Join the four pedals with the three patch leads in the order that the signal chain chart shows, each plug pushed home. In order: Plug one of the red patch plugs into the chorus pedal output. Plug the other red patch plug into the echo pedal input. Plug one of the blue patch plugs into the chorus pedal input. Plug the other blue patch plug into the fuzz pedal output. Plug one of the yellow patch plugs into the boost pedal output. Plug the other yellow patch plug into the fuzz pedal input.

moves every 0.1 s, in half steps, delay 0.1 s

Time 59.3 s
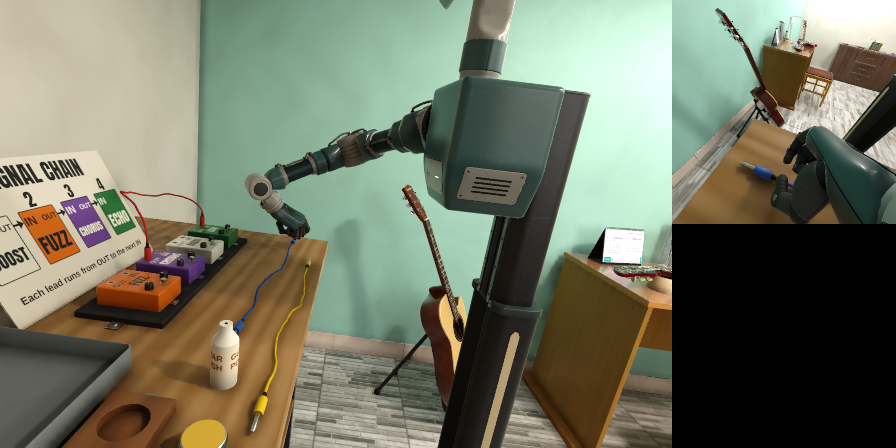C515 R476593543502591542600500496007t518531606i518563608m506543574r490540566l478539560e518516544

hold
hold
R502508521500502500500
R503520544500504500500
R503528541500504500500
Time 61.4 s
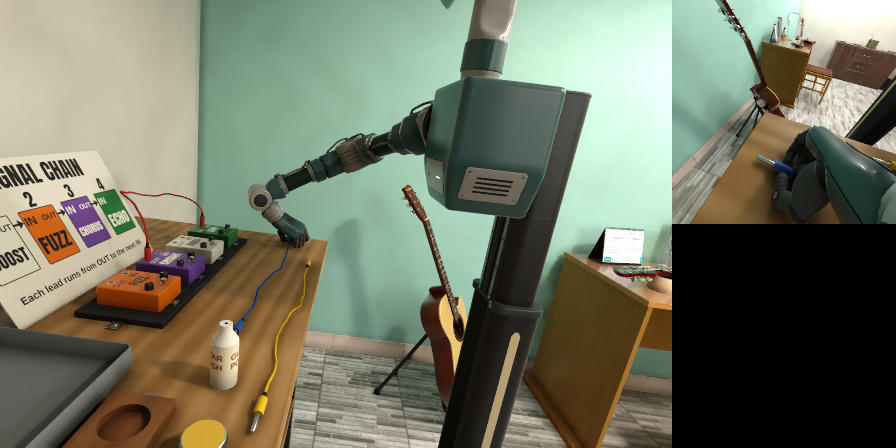C515 R476603551503591542600500492003t518533605i519559607m506544573r490540565l478539559e517520542

Rt500505498i500495499m500500497r500500497l501501497
Rm500500497r500500497
Rm500500497l500500498
Rt500505499m500500497r500500497l500500498
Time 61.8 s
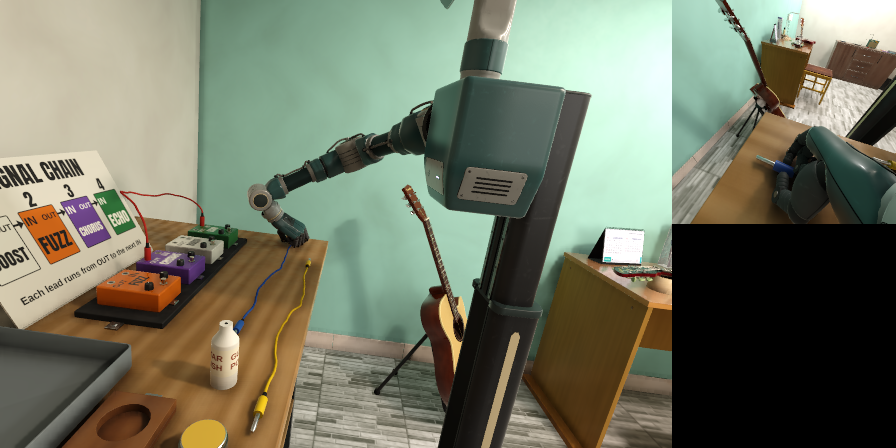C515 R476603551503591542600500492002t518534605i518558606m506544569r490540561l479540555e517520542

hold
Rt500507498i501494498m500500497r500501497l500501498
R501500499t501511495i502490496l500501498
R501496499t501512494i502489495m500501497
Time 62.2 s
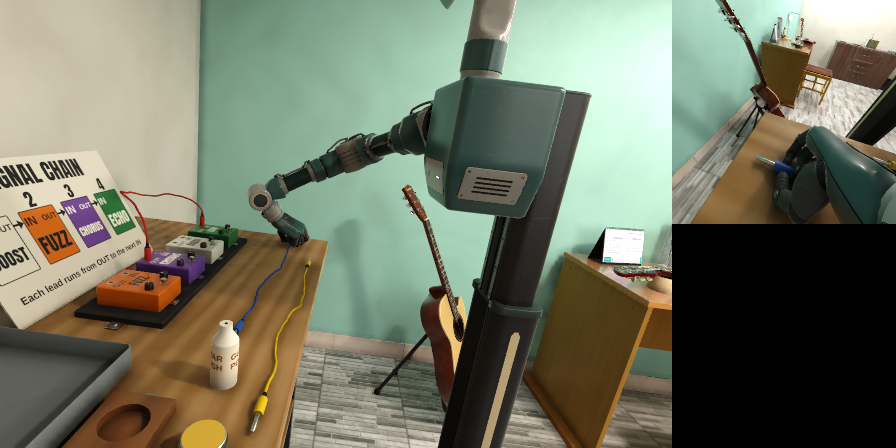C515 R476603551503591542600500492001t518535606i518559607m506544565r490541558l478541553e517520542

R501484499t501512494i502488494r500501499l500501498
R501468496t501510495i502490495r500501499
R497446492497502503500t501506497i501494497m500501499r500501499
R491430483493506507500t501505498i501495498r500501499
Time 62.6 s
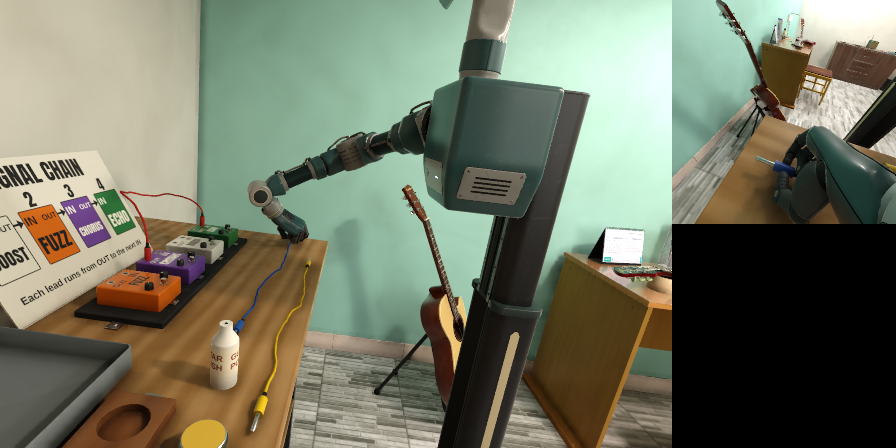C515 R476599551503591542600500492001t518535606i519558607m506545563r490542557l478542551e518519543

R477418468486514515500t501506498
R466416455480520519500i501494497r499501499
R457422441475522524500t501508496i501493496e503472508
R453434433473524527500t501509496i502491496e500476506
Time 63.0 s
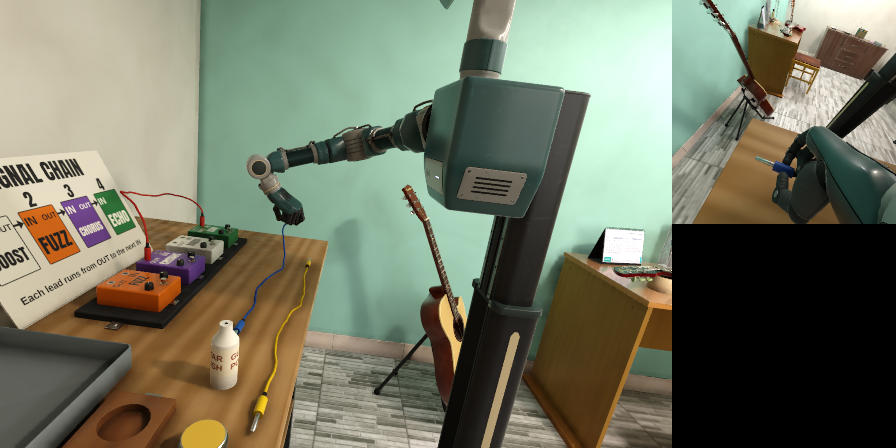C515 R471584545497594533598509483002t518535606i518558608m506545563r490542556l478542551e520512547

R450448424473526529500t501510495i502490495e496484502
R449460417470526530500t501511495i502489494
R448470414470526530500t502513494i502488493
R448474414470526530500
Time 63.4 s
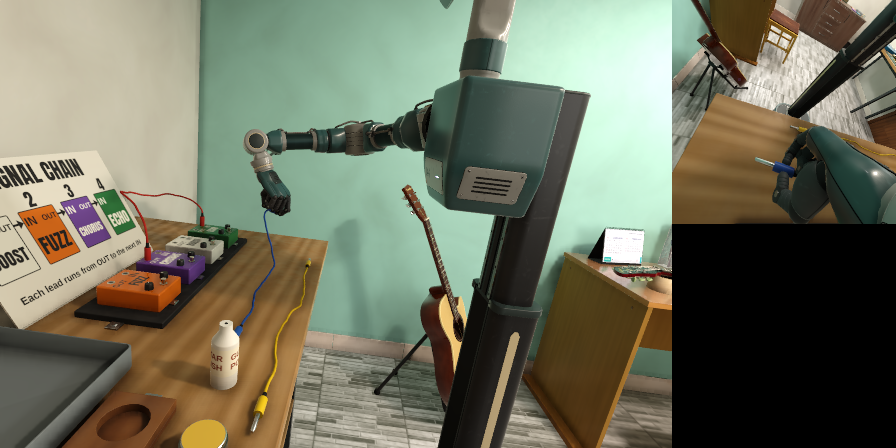C515 R458572527480597514589524460002t518535606i519558608m506545563r490543556l478542551e520509547

R450478413472526531500
R450482413470528532500
R451484411469528531500
R450484413469526531500e503508500
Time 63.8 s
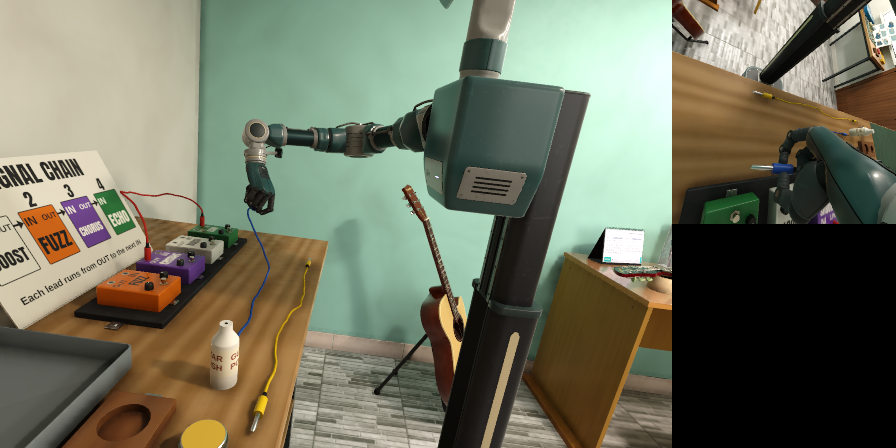C515 R446567509461592500572531438001t516535606i525557607m506545563r490543556l478542551e520510547

R450486413470526532500
R450486413470528532500t505513493i496489493
R450488413470528532500
R447488413469526534500
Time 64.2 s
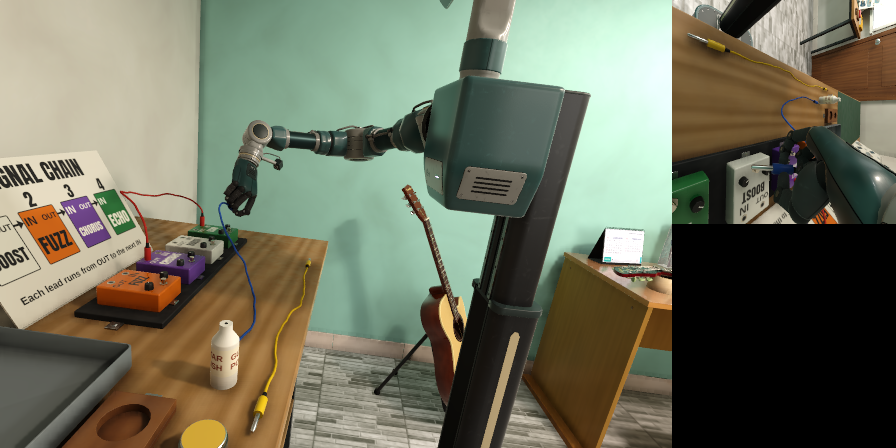C515 R435563490441580491551529419001t517535606i524557607m506545563r490543556l478542551e520513546

R444492413469526534500
R441496416470528532500
R437500420470528532500
R433508428470526532500t506513492e477544466
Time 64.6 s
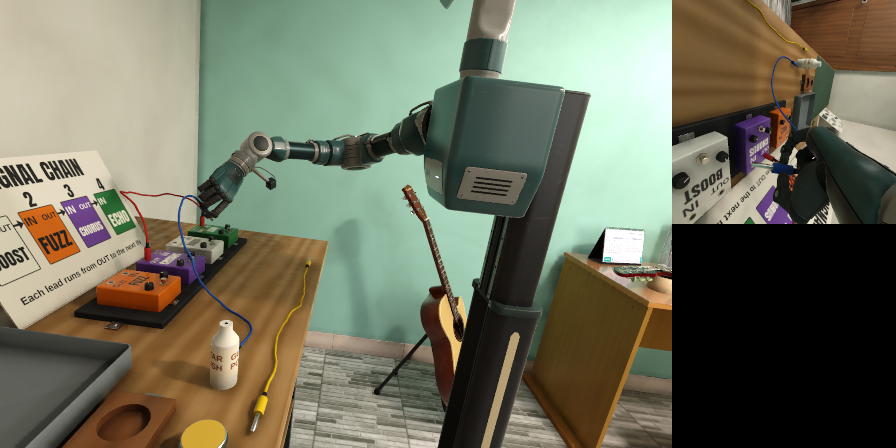C515 R421561473423563490528518406001t517535606i523557607m506545563r490543556l478542551e518519543

R430520446474524528500e474546460
R431528463480520525500e477550454
R441530481484516520500e483550457
R456528492488512516500e490544464
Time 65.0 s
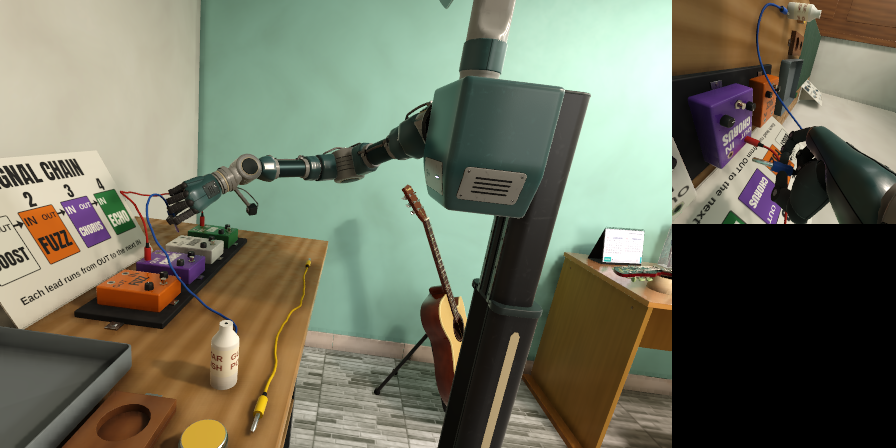C515 R406564463412546493510504401001t520535606i523557608m506545563r490543556l478542551e513529535

R476522497493506510500e496530475
R490510496497504506500t503511495i498489493e498518485
R498502496t501507497i497493496e501510493
Rt500505498i495495497e498506496
